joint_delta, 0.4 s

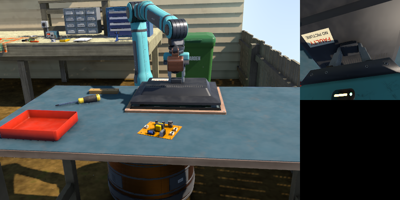R joints -27 -15 116 0 80 28, 450 197 946, 0 0 -100, 2 100 0, 47. Base. Camera 1706 240 1296, -93 -12 -33, -12 99 -4

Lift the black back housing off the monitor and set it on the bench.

R500499490500511500490 B500500500
